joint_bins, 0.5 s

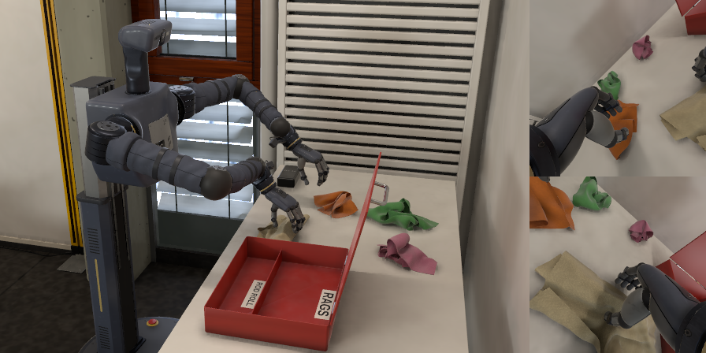R joints 76 -1 -102 90 -143 83 -80, 498 117 835, 2 0 -100, 100 -1 2, 60, tips 15 9 124, 21 84 125, 4 84 125, -12 85 122, -28 87 109. L joints 87 77 -104 119 41 -42 59, 529 322 914, 17 -2 -99, -98 12 -17, 33, tips 15 -23 124, 21 -71 125, 4 -71 125, -12 -71 122, -28 -73 110. Torso joints 680. Base. Camera 1031 -1624 1747, -31 87 -38, 94 33 0

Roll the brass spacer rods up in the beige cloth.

140 143 135 151 136 131 123 160 128 128 128 128 128 128 128 128 128 128 128 128 128 128 128 123 117 128 129 133 122 132 202 128 139 128 128 116 128 128 117 128 128 117 128 128 117 126 128 128 128 128
